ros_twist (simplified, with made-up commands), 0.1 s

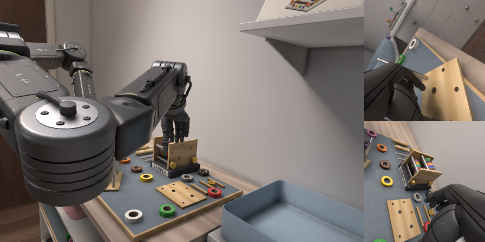R 421 -301 215, 0 0 -100, 80 60 0, 81, tips 13 -10 103, 18 89 104, 3 90 105, -11 90 102, -24 88 86. L 366 -31 58, 20 -4 -98, 10 99 -2, 34, tips 12 -7 105, 12 -72 106, 5 -36 62, -8 -34 56, -18 -33 50. Base. Camera 19 -768 401, 67 71 -20, 73 -68 6

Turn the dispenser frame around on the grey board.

right_twist: {linear: {x: 0.000, y: 0.000, z: 0.000}, angular: {x: 0.00, y: 0.00, z: 0.00}}
right_gripper: {position: 0.081}
right_thumb: {thumb_x: 0.000, thumb_y: 0.000, thumb_z: 0.000}
right_index: {index_x: 0.000, index_y: 0.000, index_z: 0.000}
right_middle: {middle_x: 0.000, middle_y: 0.000, middle_z: 0.000}
right_ring: {ring_x: 0.000, ring_y: 0.000, ring_z: 0.000}
right_little: {little_x: 0.000, little_y: 0.000, little_z: 0.000}
left_twist: {linear: {x: 0.001, y: 0.001, z: -0.023}, angular: {x: 0.00, y: 0.00, z: 0.00}}
left_gripper: {position: 0.034}
left_thumb: {thumb_x: 0.000, thumb_y: 0.000, thumb_z: 0.000}
left_index: {index_x: 0.000, index_y: 0.000, index_z: 0.000}
left_middle: {middle_x: 0.000, middle_y: 0.000, middle_z: 0.000}
left_ring: {ring_x: 0.000, ring_y: 0.000, ring_z: 0.000}
left_little: {little_x: 0.000, little_y: 0.000, little_z: 0.000}
cmd_vel: {linear: {x: 0.000, y: 0.000}, angular: {z: 0.00}}
